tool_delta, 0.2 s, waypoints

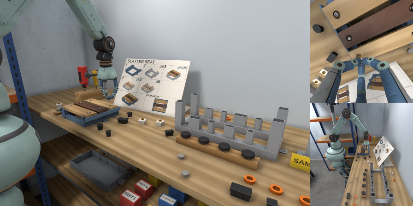R -234 253 907, -1 100 0, 6 0 100, 4, tips 0 -9 146, 8 5 146, -10 5 146. Base. Camera 354, 0 30 95, 100 2 0

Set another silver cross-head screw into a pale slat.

R493497510500499500496t500507497i489494494m511493494 B500500500
